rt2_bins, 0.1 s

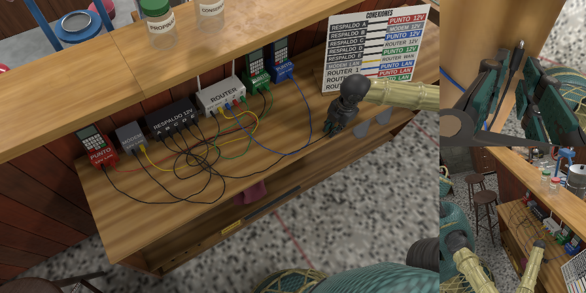R 527 -468 28, -1 0 -100, -100 3 1, 20. Base. Camera 293 190 958, 40 -26 -88, -59 -81 -3

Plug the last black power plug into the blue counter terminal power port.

0 128 128 126 128 128 128 208 128 128 128
